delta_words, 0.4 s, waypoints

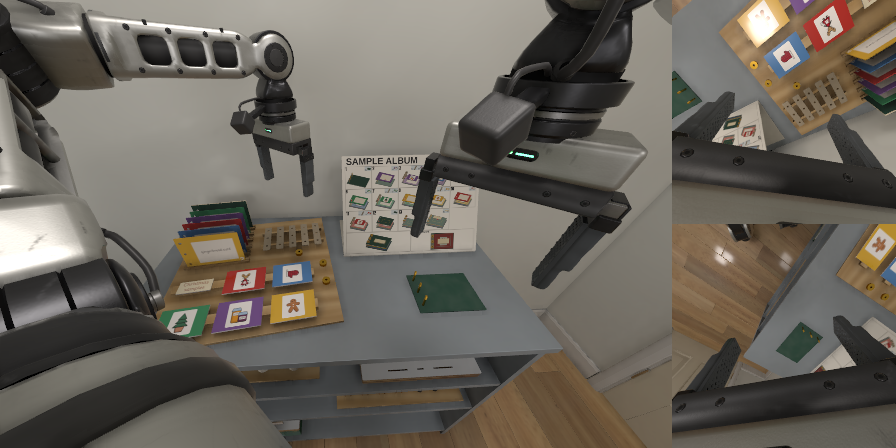R 147 163 176, 0 100 0, -79 0 62, 110. L -102 213 428, 0 100 0, -79 0 62, 110. Base. Camera 504, 0 60 80, 100 0 0

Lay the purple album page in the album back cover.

R right 2 tipaway 0 L right 1 tipaway 0 B500500522
